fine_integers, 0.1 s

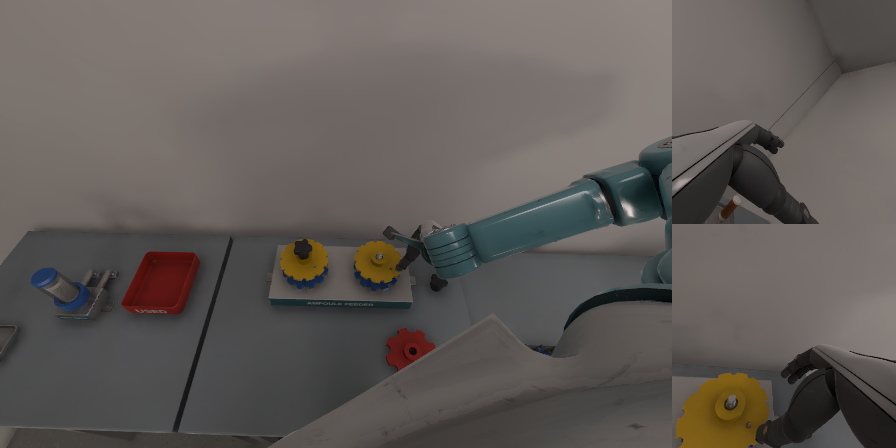R 348 -353 980, 24 20 -95, 49 -87 -6, 71, tips 15 5 125, 21 91 126, 4 92 126. L 364 375 1142, 92 -36 13, -31 -90 -29, 96, tips 15 12 123, 21 -106 124, 4 -106 125. Base. Head -28 51. Camera 89 -36 1547, 56 -30 -78, -47 -88 0
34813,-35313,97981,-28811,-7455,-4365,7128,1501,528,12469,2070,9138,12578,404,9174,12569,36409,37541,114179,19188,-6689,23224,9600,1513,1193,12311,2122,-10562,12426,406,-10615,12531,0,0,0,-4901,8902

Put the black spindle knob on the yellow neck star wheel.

32024,-39515,95543,-29363,-6979,-1762,5802,1504,962,12435,2070,8149,12577,403,8341,12522,36410,37561,114182,19193,-6689,23222,9600,1512,1192,12312,2123,-10560,12426,406,-10613,12531,11,11,1,-4895,8902
